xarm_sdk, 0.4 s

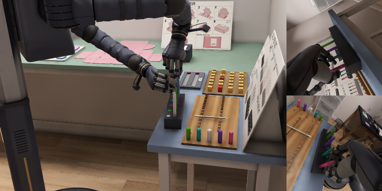R 496 -183 131, 0 0 -100, -79 -61 0, 20, tips 15 30 124, 24 65 125, 6 64 126, -10 40 66, -22 39 59. L 484 -174 71, 71 -65 -26, 67 74 0, 9, tips 15 -29 124, 15 -64 125, 6 -43 74, -10 -40 66, -21 -39 59. Base. Camera -205 -1308 615, 40 83 -39, 89 -45 -5
right.set_servo_cartesian([496.1, -182.7, 131.5, -179.9, -0.3, -52.3])
right.set_gripper_position(176)
right.move_thumb(15.0, 29.5, 124.1)
right.move_index(23.6, 64.6, 125.5)
right.move_middle(6.5, 64.2, 125.5)
right.move_ring(-9.7, 40.2, 65.8)
right.move_little(-21.6, 39.3, 59.1)
left.set_servo_cartesian([483.6, -174.1, 70.6, -179.8, 74.8, 137.9])
left.set_gripper_position(81)
left.move_thumb(15.0, -29.5, 124.0)
left.move_index(15.3, -63.9, 125.2)
left.move_middle(6.1, -43.3, 74.2)
left.move_ring(-10.0, -40.0, 66.0)
left.move_little(-21.4, -39.4, 59.5)
base.move(0.0, 0.0, 0.0)

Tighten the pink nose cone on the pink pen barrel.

right.set_servo_cartesian([496.2, -182.9, 131.4, -179.9, -0.3, -52.3])
right.set_gripper_position(180)
right.move_thumb(15.4, 29.0, 124.2)
right.move_index(23.6, 64.5, 125.5)
right.move_middle(6.5, 64.1, 125.5)
right.move_ring(-9.8, 40.2, 65.8)
right.move_little(-20.9, 38.9, 59.3)
left.set_servo_cartesian([490.3, -179.9, 67.9, -179.8, 74.8, 138.4])
left.set_gripper_position(82)
left.move_thumb(15.1, -29.3, 123.9)
left.move_index(15.2, -64.3, 125.1)
left.move_middle(5.7, -43.5, 74.0)
left.move_ring(-10.4, -40.1, 65.5)
left.move_little(-20.9, -39.7, 58.6)
